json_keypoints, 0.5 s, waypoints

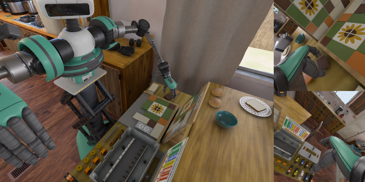R 408 -435 1291, 0 -1 -100, 100 0 0, 96, tips 15 -12 123, 21 106 124, 4 106 125, -13 107 122, -28 104 102. L 475 343 836, -1 1 -100, -95 33 1, 57, tips 15 -11 124, 24 -83 126, 6 -83 126, -10 -40 66, -21 -39 59. Base. Camera 680 -458 1556, -39 64 -66, 85 53 2
{"right": {"points": [407.5, -434.4, 1411.1, 350.0, -435.0, 1290.9, 466.0, -435.0, 1291.4], "thumb": [14.9, -12.0, 123.1], "index": [21.1, 105.6, 124.2], "middle": [3.9, 106.3, 125.3], "ring": [-12.5, 106.7, 121.6], "little": [-28.2, 104.4, 102.2]}, "left": {"points": [476.1, 342.0, 956.4, 439.1, 355.9, 836.8, 511.7, 330.9, 836.1], "thumb": [15.3, -11.1, 124.3], "index": [24.1, -82.6, 125.5], "middle": [5.8, -83.0, 125.6], "ring": [-9.9, -40.3, 65.9], "little": [-21.5, -38.7, 59.4]}, "base": [0.0, 0.0, 0.000]}

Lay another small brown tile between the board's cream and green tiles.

{"right": {"points": [408.1, -435.2, 1411.0, 350.2, -435.2, 1291.0, 466.2, -435.2, 1291.1]}, "left": {"points": [475.8, 341.8, 941.2, 444.9, 353.7, 821.5, 505.3, 332.6, 820.9], "thumb": [15.4, -18.1, 124.4], "index": [24.1, -75.4, 125.5], "middle": [5.8, -74.7, 125.7], "ring": [-10.0, -40.4, 64.9], "little": [-21.3, -38.6, 59.5]}}
